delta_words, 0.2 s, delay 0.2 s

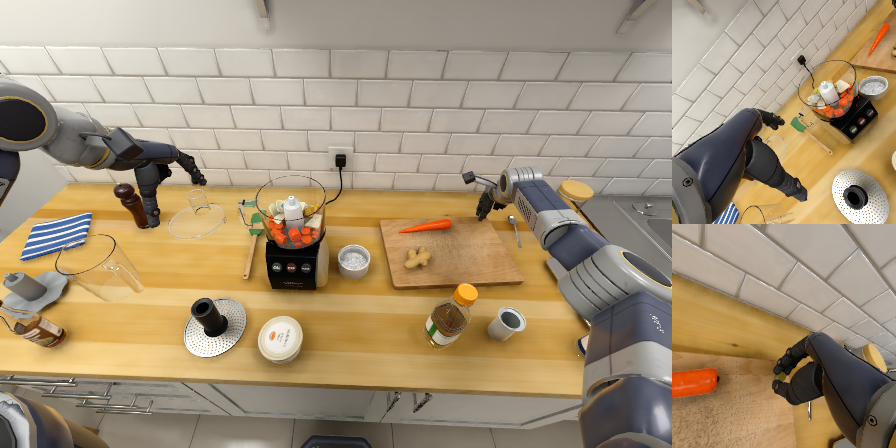R 448 581 599, 0 100 0, 42 0 91, 10, tips 16 31 124, 24 51 125, 6 59 125, -10 40 61, -21 40 55. L -284 319 369, 0 100 1, -29 0 -96, 96, tips 15 12 123, 23 -106 124, 6 -106 125, -10 -40 66, -21 -39 60. Base. Head 2 46. Camera 655, 0 72 69, 100 0 0

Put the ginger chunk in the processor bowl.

R up 17 near 1 tipaway 0 close 10t501508498i499497499m500494498r500501497l500501497 Lt500500500i499500500m500500500r500500500l501500500 B500500500 E500500
